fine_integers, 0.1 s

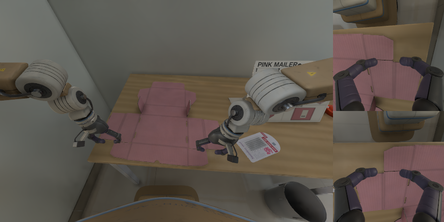R 280 -170 48, -5 16 -99, 11 98 15, 43, tips 0 -30 131, 0 29 131. L 320 241 47, -8 -15 -99, 8 98 -16, 43, tips 0 30 130, 0 -29 131. Base. Head 0 49. Camera 105 1 504, 65 0 -76, 0 -100 0
27970,-17026,4780,-1586,-30656,-2413,4254,0,-2988,13053,0,2927,13081,31979,24081,4725,-1385,-30570,2368,4263,0,2985,13034,0,-2938,13093,0,0,0,10,8561

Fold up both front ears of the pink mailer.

27961,-16704,3296,-1587,-30647,-2418,4259,0,-3059,13043,0,2900,13103,31917,23751,3219,-1386,-30567,2373,4277,0,3029,13029,0,-2911,13157,-3,10,-1,24,8559
